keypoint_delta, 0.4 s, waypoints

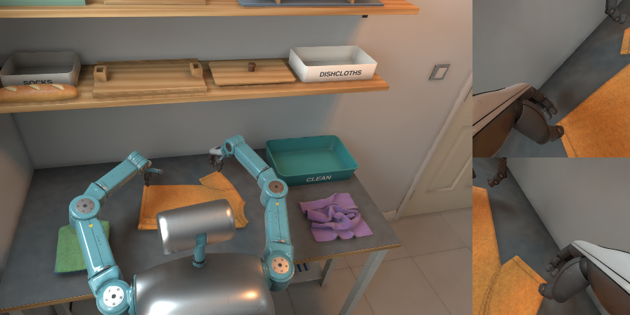R -21 1092 1223, 0 100 -1, -61 1 79, 25, tips 15 27 124, 21 67 125, 4 67 125. L -312 1096 1117, 0 100 -1, 12 -1 -99, 25, tips 15 -27 124, 21 -66 125, 4 -67 125. Base. Camera 1950, 4 64 77, 100 -7 0

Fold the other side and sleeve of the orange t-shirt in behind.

R498510510498500505503500498t500500500i500500500m500500500 L499507505498500505500500496t500500500i500500500m500500500 B500500500
